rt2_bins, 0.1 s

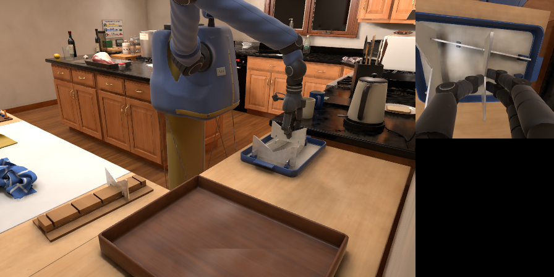R 652 -295 94, 0 10 -99, 5 99 10, 0, tips 0 -11 176, 15 9 178, -15 9 178. Base. Camera 1023 -1420 537, -53 76 -38, 82 57 1

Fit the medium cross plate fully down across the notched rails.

0 128 128 124 128 128 128 255 128 128 128 128 128 128 128 128 128 128 128 128
